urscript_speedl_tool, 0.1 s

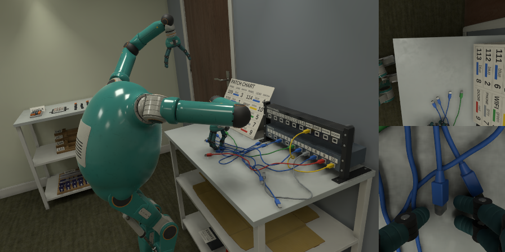R 85 595 1259, -4 100 0, -77 -3 -64, 24, tips 0 -21 145, 12 20 146, -12 20 146. L -90 179 1603, 12 98 14, 94 -15 30, 126, tips 0 75 145, 12 -74 147, -12 -74 147. Base. Camera 1413, -4 35 94, 99 11 0

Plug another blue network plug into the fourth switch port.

speedl(in_tool([0.025, 0.005, 0.000, 0.00, 0.00, 0.00]), a=5) # right
rq_move(188) # right
set_thumb([0.000, -0.017, -0.002]) # right
set_index([0.000, 0.021, -0.001]) # right
set_middle([0.000, 0.012, -0.001]) # right
speedl(in_tool([0.000, 0.000, 0.000, 0.00, 0.00, 0.00]), a=5) # left
rq_move(0) # left
set_thumb([0.000, 0.000, 0.000]) # left
set_index([0.000, 0.000, 0.000]) # left
set_middle([0.000, 0.000, 0.000]) # left
set_base([0.000, 0.000, 0.00])
